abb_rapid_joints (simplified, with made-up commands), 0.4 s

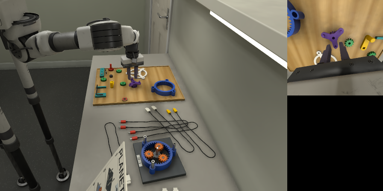R joints 32 106 -106 115 -82 69 153, 652 167 60, 0 0 -100, -96 -27 0, 26. Torso joints 637. Base. Camera 587 -802 641, 11 80 -59, 99 -12 2
MoveAbsJ [32.3,105.7,-105.9,115.0,-81.9,69.4,153.2], v10, fine, tool0;
g_MoveTo 26.3;
Set_torso [637.3];
Set_base [0.0,0.0,0.0];

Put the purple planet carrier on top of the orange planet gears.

MoveAbsJ [31.4,104.4,-108.0,114.7,-84.0,68.2,153.8], v50, fine, tool0;
Set_base [-0.1,0.0,0.0];
